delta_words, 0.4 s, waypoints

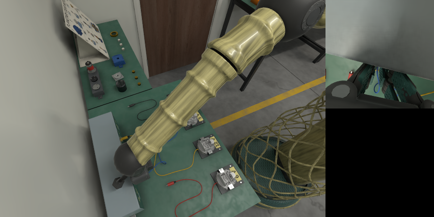R -90 660 124, 1 100 0, -39 0 92, 10. Camera 720, -1 84 55, 100 2 0

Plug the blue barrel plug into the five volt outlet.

R left 8 near 3 tipleft 1 close 10
